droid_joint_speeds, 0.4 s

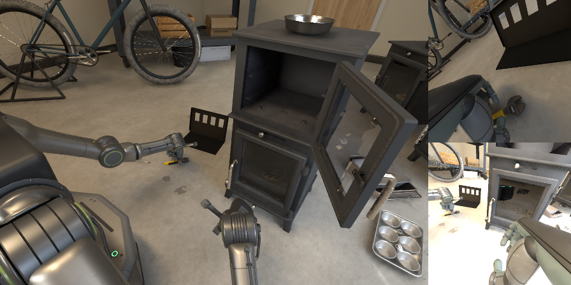R joints -3 59 136 57 -66 48, 458 -349 263, 0 42 -91, 100 0 0, 19, tips 20 30 128, 20 82 130, 7 52 88, -12 47 79, -26 46 71. L joints 50 -4 33 -33 -70 80, 798 187 12, -1 0 -100, -58 -81 1, 17, tips 20 -31 128, 20 -81 129, 7 -52 88, -12 -48 79, -25 -46 71. Torso joints 61. Camera 55 -580 921, 66 46 -59, 59 -81 3

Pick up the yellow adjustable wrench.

[0.00, 0.00, 0.00, 0.00, 0.00, 0.00, 0.84, 0.000, 0.000, 0.000, 0.000, 0.000, 0.000, 0.000, 0.000, 0.000, 0.000, 0.000, 0.000, 0.000, 0.000, 0.000, 0.06, 0.00, -0.19, -0.01, 0.11, 0.09, 0.85, 0.000, 0.000, 0.000, 0.000, 0.000, 0.000, 0.000, 0.000, 0.000, 0.000, 0.000, 0.000, 0.000, 0.000, 0.000, 0.000]
